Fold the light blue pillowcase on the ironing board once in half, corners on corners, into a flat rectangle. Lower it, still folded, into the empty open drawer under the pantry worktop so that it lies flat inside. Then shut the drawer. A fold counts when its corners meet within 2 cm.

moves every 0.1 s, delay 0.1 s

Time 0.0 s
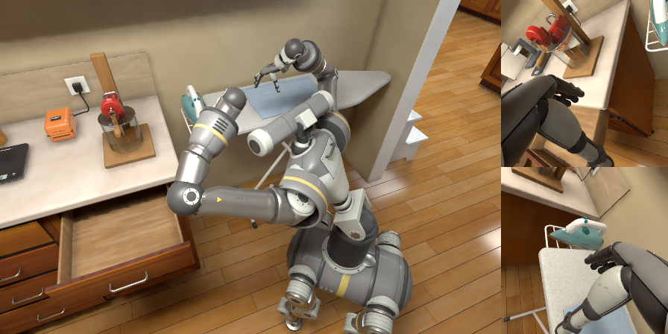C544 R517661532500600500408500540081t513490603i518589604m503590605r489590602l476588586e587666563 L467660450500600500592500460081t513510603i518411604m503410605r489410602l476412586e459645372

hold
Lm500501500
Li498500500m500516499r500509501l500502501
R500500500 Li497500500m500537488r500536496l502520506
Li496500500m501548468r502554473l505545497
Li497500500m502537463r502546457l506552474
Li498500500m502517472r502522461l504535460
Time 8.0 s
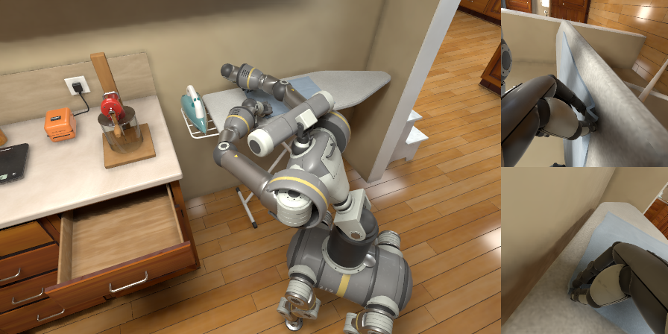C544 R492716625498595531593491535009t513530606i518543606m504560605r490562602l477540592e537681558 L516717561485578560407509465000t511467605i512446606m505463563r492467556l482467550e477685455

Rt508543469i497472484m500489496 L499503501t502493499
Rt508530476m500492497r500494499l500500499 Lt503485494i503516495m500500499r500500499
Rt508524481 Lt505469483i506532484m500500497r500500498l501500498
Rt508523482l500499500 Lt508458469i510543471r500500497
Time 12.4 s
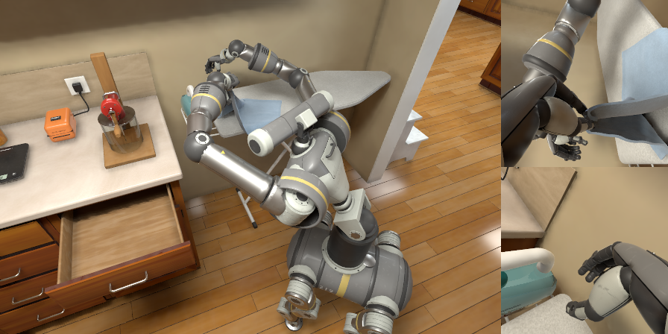C544 R454677588475597501420479556038t512514604i519565606m503564606r489564602l477566592e555669564 L477667537471577557427520435000t511464604i513450605m506462552r491464547l482465542e461648423

R509528479503467495500 L513513495500494500500e501494496
R508528479503468495500 L513514495500494500500e501495496
R507528479504470495500 L512513496500494500500e501496497
R506528480504471495500 L512513496500495500500e500500500
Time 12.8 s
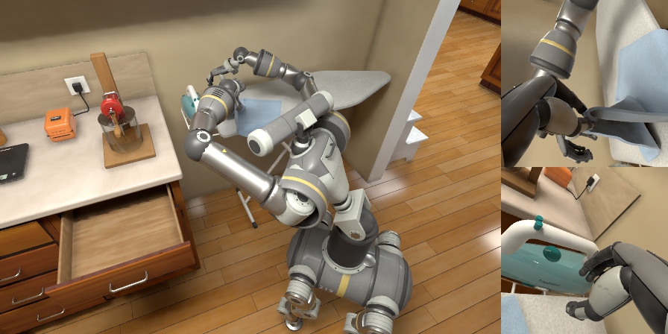C544 R458689578483598495402484510038t512514604i517564605m503564605r489565602l477566592e561674565 L483673535466577554433520429000t511464605i513450605m506462552r491464547l482465542e462644421

R505528480504473495500 L511513496500495500500e499503501
R504525482504476496500 L510512496500495500500e498506502
R504521485504479496500 L509510497500496500500e498506502
R503512491502487498500 L505506499
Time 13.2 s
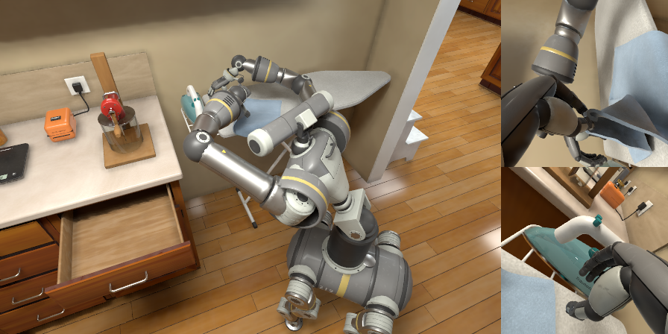C544 R460700570491600497405491471038t512514604i517564605m503564605r489565602l477566592e560677565 L488678533462577551438520424000t511464605i513450605m506462552r491464547l482465542e461645421

R501505496
L500500500
hold
hold
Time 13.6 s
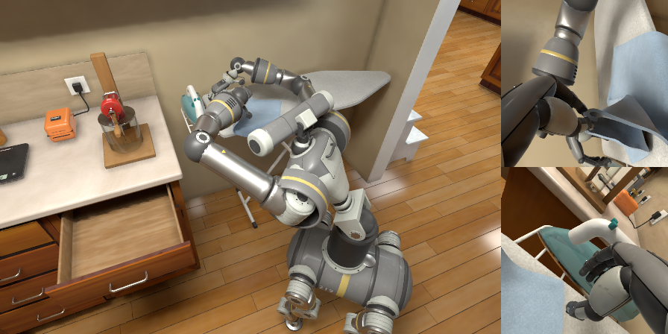C544 R461703568493600497407492463038t512514604i517564605m503564605r489565602l477566592e559679565 L488679533461577551439520423000t511464605i513450605m506462552r491464547l482465542e461646422

hold
hold
hold
hold
hold
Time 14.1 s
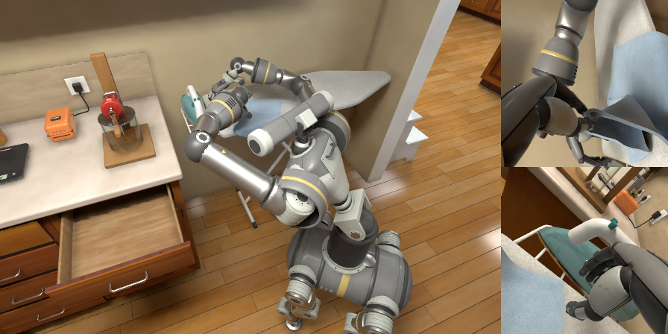C544 R461703568493600497407492463038t512514604i517564605m503564605r489565602l477566592e559679565 L488679533461577551439520423000t511464605i513450605m506462552r491464547l482465542e461646421

R500500500501499499500t501501500l500499500
R500501497501494498500t501504500i500497500m500497500r500496500l500497500
R500502494502488497500t501506499i500498500m500499500
R500504493502486497500t502521495i500490498m500495499r500497500
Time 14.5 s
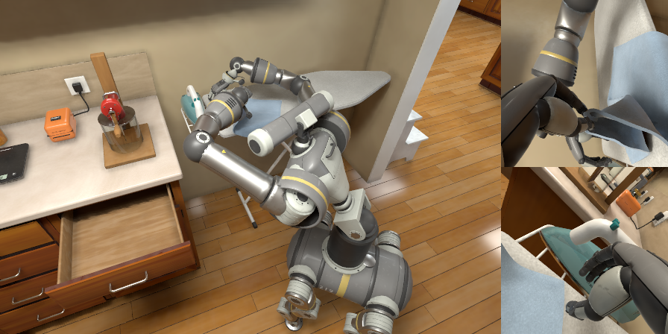C544 R461703568494600498409494460036t512515604i517564605m503564605r489564602l477565592e557678565 L488679533461577551439520423000t511464605i513450605m506462552r491464547l482465542e461646421

R500505493502486497500t500501500i500499500m500498500
R500509494502486497500t500507499i500496500m500497500
R499513493502487497500t499491502i500503501m500501501
R500519494502489497500
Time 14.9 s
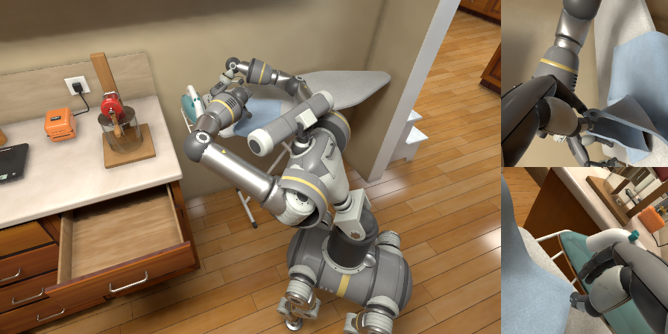C544 R461705565499600500420499441023t513524603i517559605m503560605r489561602l477563592e552679564 L488679533461577551439520423000t511464605i513450605m506462552r491464547l482465542e461646421

R500523496501491498500
R500523498
R500519499
R501510500
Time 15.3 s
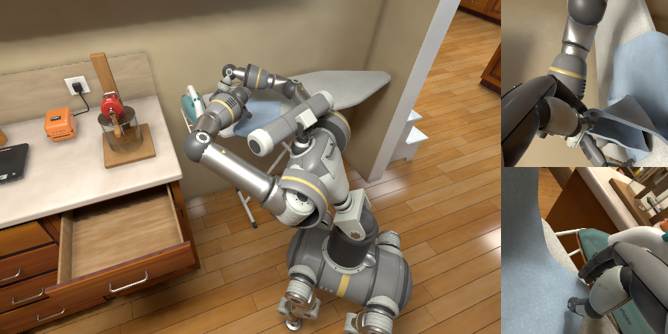C544 R461715563502600502428503431029t513519604i517560605m503561605r489561602l477563592e549683563 L488679533461577551439520423000t511464605i513450605m506462552r491464547l482465542e461646421

hold
R500504501t500499500
Ri501501501
R500504501501500499500
hold
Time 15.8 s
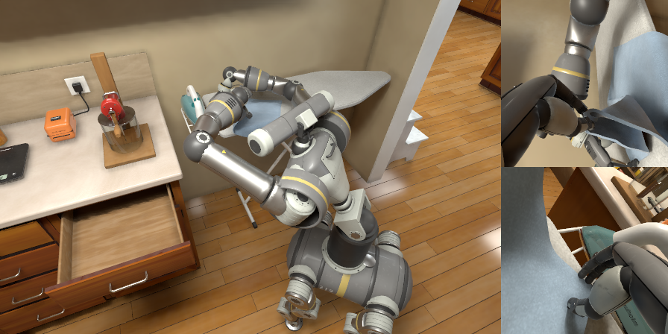C544 R461716563501600502428502431029t513518604i517560605m503561605r489561602l477563592e550684563 L489679533461577551439520423000t511464605i513450605m506462552r491464547l482465542e461646421

Rt500499501
R501504501500500499500t500500501i500499500m500499500r500499500l500498500
Rt500504500i500495500m500496500r500495500l500495500
R501503501t500506500l500494500
Ri500495500m500496500r500495500l500495500 L500500500
R501504501t500505500i500494500m500495500r500495500l500495500
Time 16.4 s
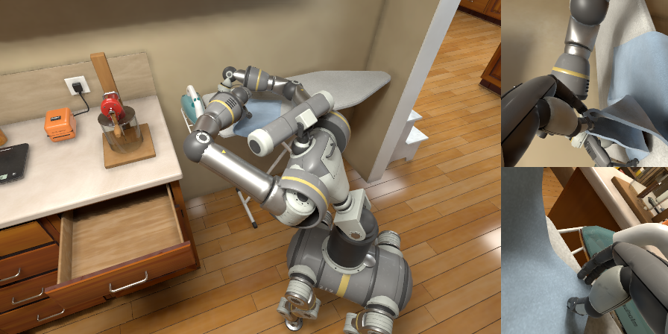C544 R461716563501600502428502431024t513521605i517558606m503558605r489557602l477558592e550684563 L488679533461577551439520423000t511464605i513450605m506462552r491464547l482465542e461646421

Rt500505499i500497499r500495500l500495500
Rt500506499i500498499m500495500r500495500l500495500
Rt500505500m500495500r500495500l500495500
Ri500499500m500495500r500495500l500495500
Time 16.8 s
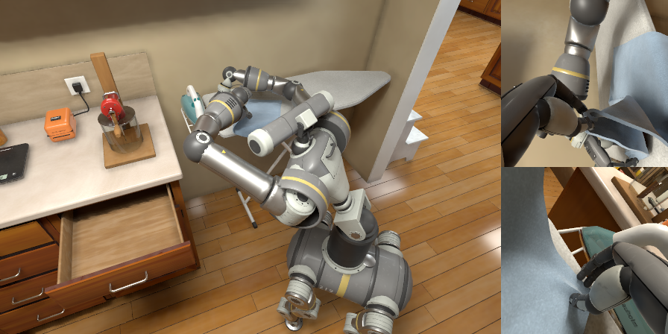C544 R461716563501600502428502431018t513525604i517557605m503554605r489552602l476553592e550684563 L489679533461577551439520423000t511464605i513450605m506462552r491464547l482465542e461646421

Rt500504500i501500500m500495500r500495500l501495500
Rt500506500i500501500m500494500r500495500l501495500
Rm500494499r500495500l500495500
Rt500506499m500499499r500495500l500495500
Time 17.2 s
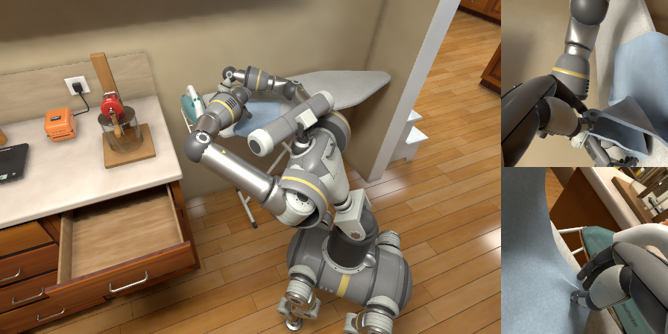C544 R461716563501600502428502431013t513529605i518556605m503551606r489546602l477547592e550684563 L489679533461577551439520423000t511464605i513450605m506462552r491464547l482465542e461646421

Rt500507499r500494500l500495500
Rl500496500
Rt500506500
Rt500506499
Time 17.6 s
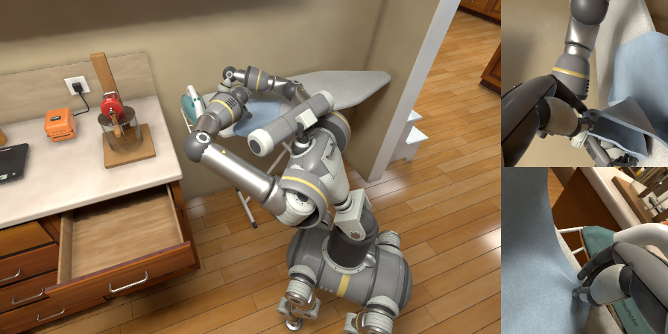C544 R461716563502600502428503431008t512534605i517557605m503551605r489540603l477541592e550684563 L489679533461577551439520423000t511464605i513450605m506462552r491464547l482465542e461646421

Rt500507499
Rt502518492i500492498m500495498r500510500l500509500
Rt505533481i500483495m500490496l500510500
R500503501t508542466i500476490m501486493
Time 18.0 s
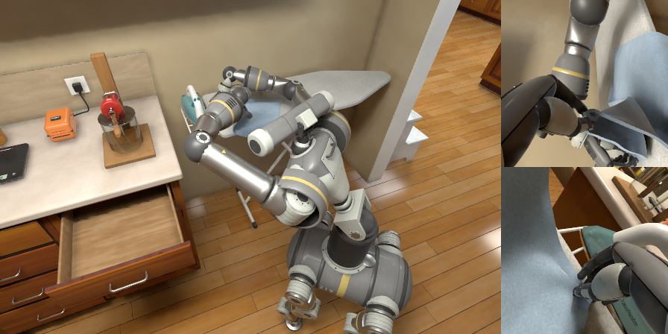C544 R461716563502600502428503431005t512537605i517557605m503551605r489540602l476541592e550683563 L489679533461577551439520423000t511464605i513450605m506462552r491464547l482465542e461646421

R500502500t507537470
R500501500t505526478
Rt501502500i496498500m500497499r500499500
R500498500t495464523i498516508m499509506l500499500
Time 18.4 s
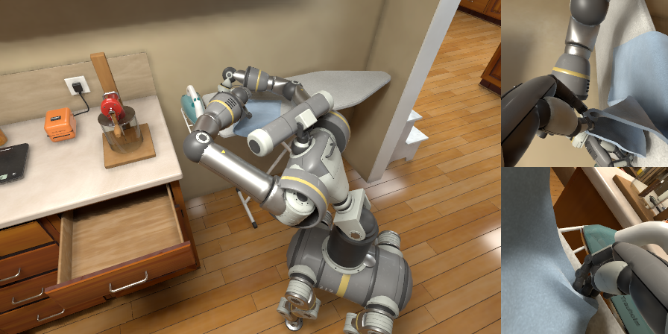C544 R461717563502600502428503431000t517573581i519537597m504539599r489548602l476550592e550684563 L488679533461577551439520423000t511464605i513450605m506462552r491464547l482465542e461646421

Rt496468522i499512508m499506506r500495500l500495500
Rt498471519i499507505m499504505r500494500
R500500500i499502502m500501503r500494500l501494500 L500500500
Ri499499501m500499502r500494500l501494500
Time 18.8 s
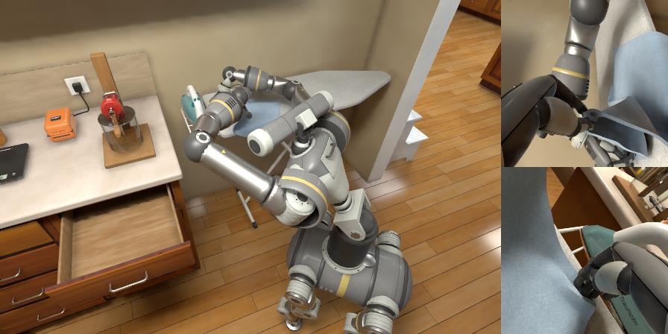C544 R461716563502600502428503431000t512565592i519545604m503540603r489543603l476546592e550683563 L489679533461577551439520423000t511464605i513450605m506462552r491464547l482465542e461646421

Ri499497501m500498502l501495500
hold
Ri499494499
Rt502485508m500499500l500499500
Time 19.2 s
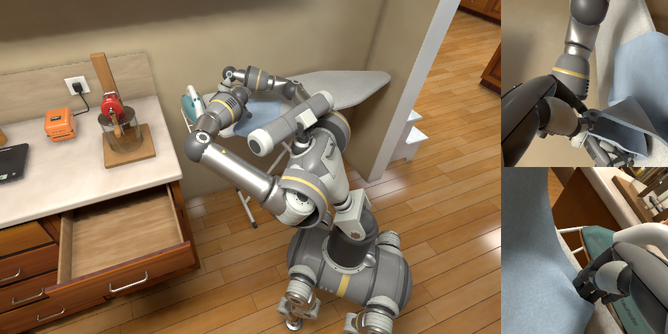C544 R461716563502600502428503431000t511560595i519546607m503537605r489539603l477541592e550683563 L489679533461577551439520423000t511464605i513450605m506462552r491464547l482465542e461646421

Rt504502499i498483493m501495496
Rt507516488i496475487m502491493
Rt509521481i497471484m502489492
Rt510519483
Rt509517484i498479487m501492495
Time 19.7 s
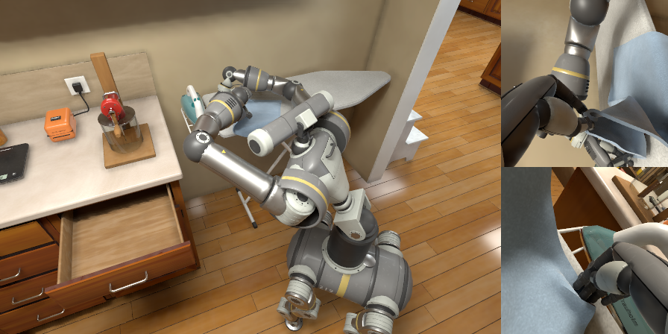C544 R461716563502600502428503431000t510563594i518539604m504534602r489538603l477540592e550683563 L489679533461577551439520423000t511464605i513450605m506462552r491464547l482465542e461646421

Rt509516486i498482489
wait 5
R500499500
R501496500499500501500t507510491i498487492m500497497r500503500l499503500
R501491501498500502500t504488505i500503500m499512503r499510501l497511501
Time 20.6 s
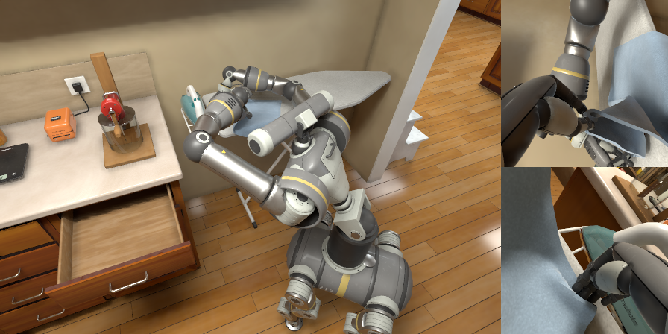C544 R461716563502600502428503431000t510563593i517536603m504533602r489538603l477540592e550683563 L489679533461577551439520423000t511464605i513450605m506462552r491464547l482465542e461646421

R502490501t500462511i501522503m499528505r499520500l498524501
R502490501498500501500t498452512i501523502m499528503r500523500l501523500
Rt498453513m499525504
R500498501t499457513i501521503m499519503r501509499
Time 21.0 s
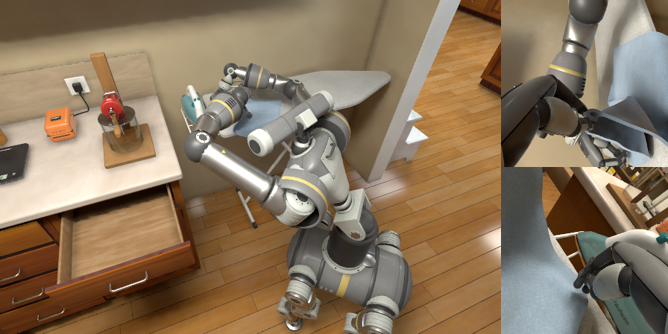C544 R462712563500600499428499431010t510533602i519554604m503558605r489561603l476564593e551683563 L489679533461577551439520423000t511464605i513450605m506462552r491464547l482465542e461646421

Rt502481503i499510501m501507500l501502499
hold
hold
hold
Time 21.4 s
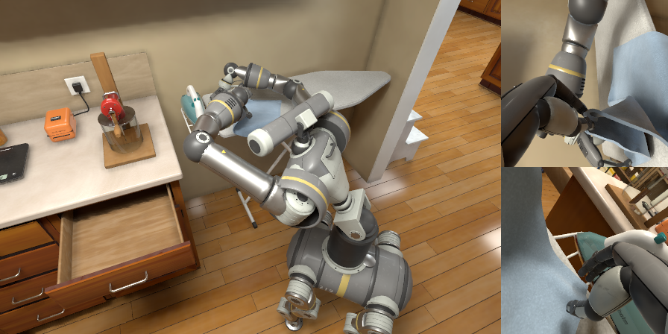C544 R462712563500600499428499431037t512515605i518564605m504564605r489564602l477566592e550682563 L489679533461577551439520423000t511464605i513450605m506462552r491464547l482465542e461646421

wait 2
R500506500500501501500
R500511500500502501500
R500513501500502501500
R500512500500502501500
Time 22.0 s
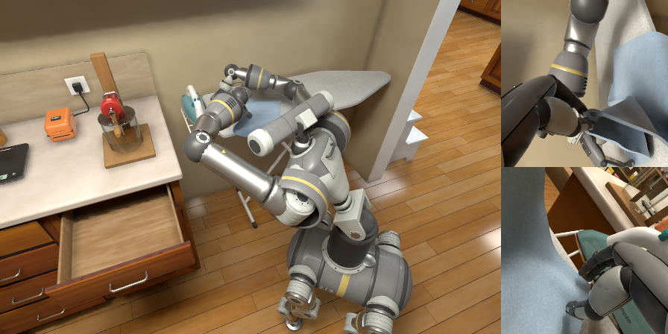C544 R462714563499600499427499432038t512514605i518564605m504565605r489564602l477566592e551684563 L489679533461577551439520423000t511464605i513450605m506462552r491464547l482465542e461646421

R500507500
hold
Rt501501500
Rm499500501
hold
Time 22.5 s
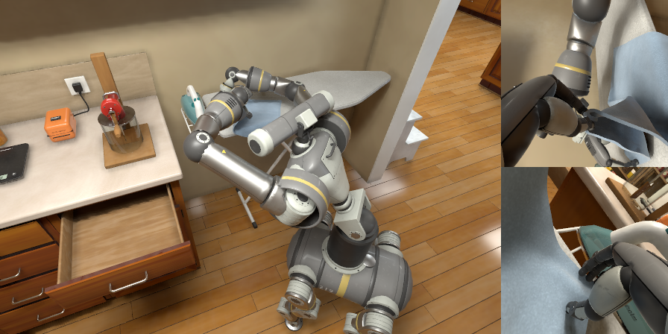C544 R462716563498600499426498433038t512514605i518564605m503564606r489564602l477566592e553685564 L489679533461577551439520423000t511464605i513450605m506462552r491464547l482465542e461646421

hold
R500503500t501502500i500499500m500498500r500499500l500499500
Rt501506500i500495500m500495500r500495500l500495500
R500502500t501509500i500492500m500492500r500492500l500492500
Rt501512500i500489500m500489500r500490500l500489500
Rt501513500i500488500m500488500r500489500l500489500
Rt500512500i500494500m500494500r500495500l500495500
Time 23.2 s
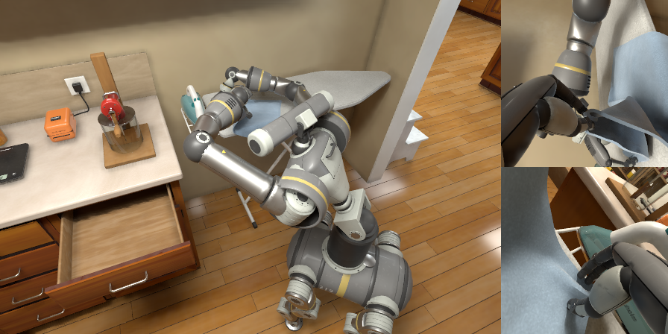C544 R462716563498600499426498433026t512519605i518557606m503558606r489557602l477558592e553685564 L489679533461577551439520423000t511464605i513450605m506462552r491464547l482465542e461646421

Rt500506499i500494499m500494499r500495500l500495500
Rt500506499r500497500
Rt501511496i500493498m500495498r500494500l500494500
R500502500t502521492i499489496m500494497r500493500l500494500
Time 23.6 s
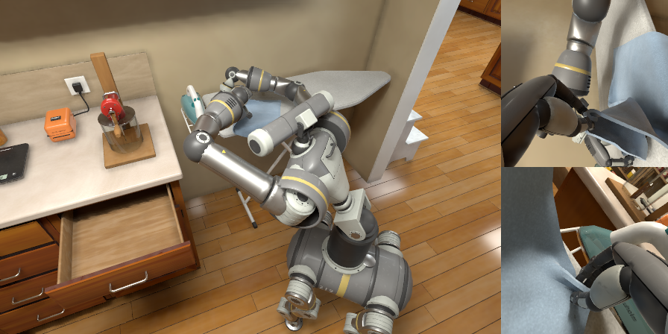C544 R462716563498600499426498433010t512527605i518550605m503550605r489550602l477551592e553685564 L489679533461577551439520423000t511464605i513450605m506462552r491464547l482465542e461646421

R500501500t503526488i499486495m501493497
hold
hold
Rt503522490
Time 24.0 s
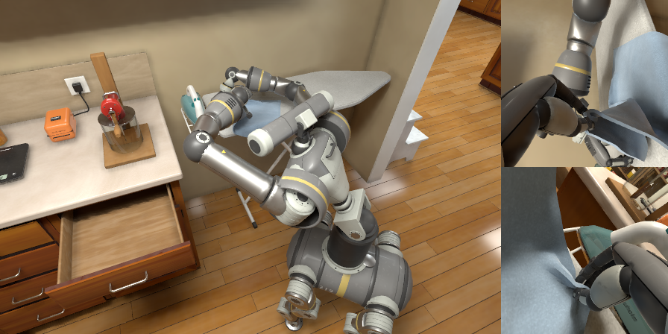C544 R462716563498600499426498433003t512533603i518548605m504547604r489543602l477545592e553685564 L489679533461577551439520423000t511464605i513450605m506462552r491464547l482465542e461646421

Rt503519492i499488495r500499500l500499500
Rt502516494i499490496m500495499
Rt502512496i499491497m499496499
Rt501509497i500493498m499497499r500499500l500499500
hold
R500500501t502515494i500490496m500495498
R500498501t502517494i499489496
R501490504498502501500m501495498
R502481508497504502500
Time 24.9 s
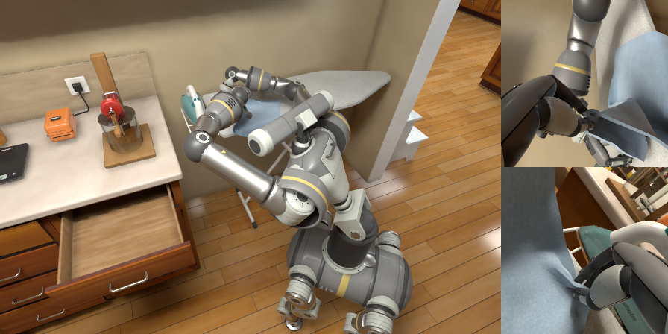C544 R462716563498600499426498433003t512532604i518547605m503547605r489542602l477543592e552685564 L489679533461577551439520423000t511464605i513450605m506462552r491464547l482465542e461646421

R503475512497505502500t503517493r500499500l500499500
R503473514497506503500
R504474516498507503500e506489502
R504473517499508503500e507488501
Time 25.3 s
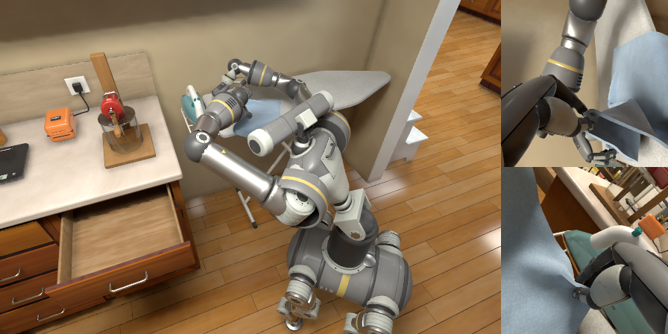C544 R463706568494600495421492439003t512533604i517548606m504547605r489541602l477543592e554682564 L489679533461577551439520423000t511464605i513450605m506462552r491464547l482465542e461646421

R504472518499509504500m500494498
R506471519500510505500
R506472522501512505500
R506472523501514506500
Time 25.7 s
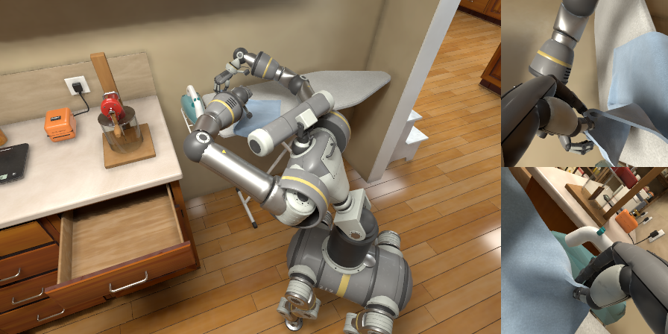C544 R465693576487599495414486451002t512533604i517548606m503547605r489541602l477542592e557678565 L489679533461577551439520423000t511464605i513450605m506462552r491464547l482465542e461646421

R507471524502516508500
R507472525504516508500
R506477523504514506500
R504485517503512505500i500488495
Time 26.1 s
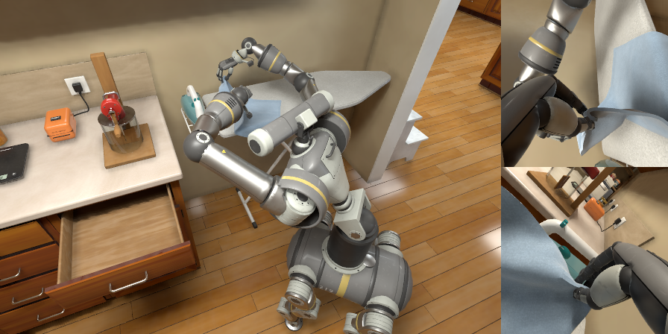C544 R467681587476597502407478471002t511533604i517548606m503547606r489541602l477542592e563675565 L489679533461577551439520423000t511464605i513450605m506462552r491464547l482465542e461646421

R502492509502507503500
R501497503
hold
hold
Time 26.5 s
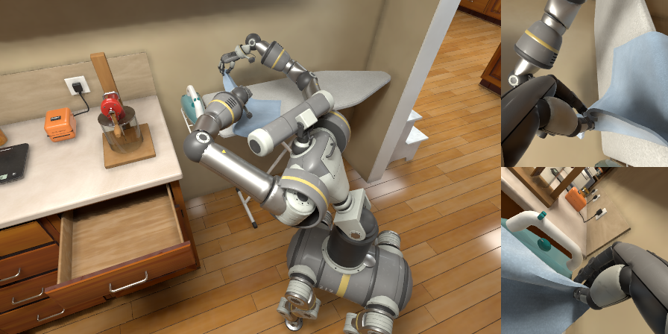C544 R469676592473596508405474481002t512533604i519547606m503547606r489541602l477542592e565674565 L489679533461577551439520423000t511464605i513450605m506462552r491464547l482465542e461646421

hold
hold
hold
hold
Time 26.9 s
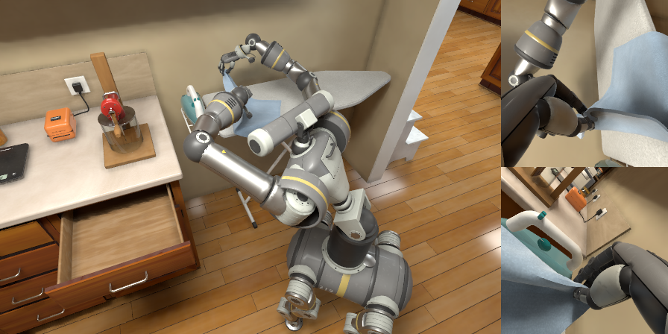C544 R469676592473596508405475481002t512533604i519547606m503547606r489541602l477542592e565674565 L489679533461577551439520423000t511464605i513450605m506462552r491464547l482465542e461646421

hold
hold
hold
hold
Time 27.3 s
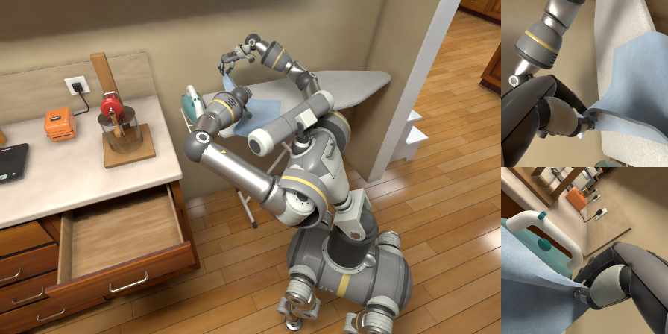C544 R468676592473596508405475481002t512533604i519547606m503547606r489541602l477542592e565674565 L489679533461577551439520423000t511464605i513450605m506462552r491464547l482465542e461646421

hold
hold
hold
hold
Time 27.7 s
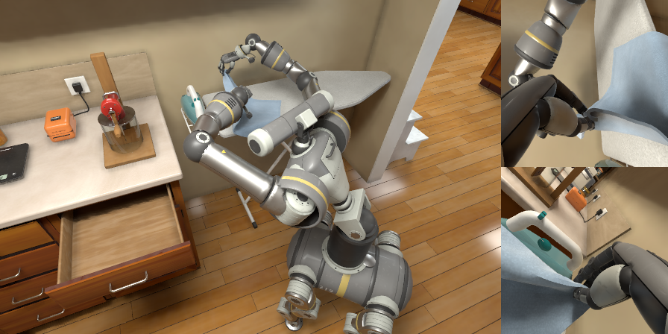C544 R468676592473596508405475481002t512533604i519547606m503547606r489541602l477542592e565674565 L489679533461577551439520423000t511464605i513450605m506462552r491464547l482465542e461646421

hold
hold
hold
hold
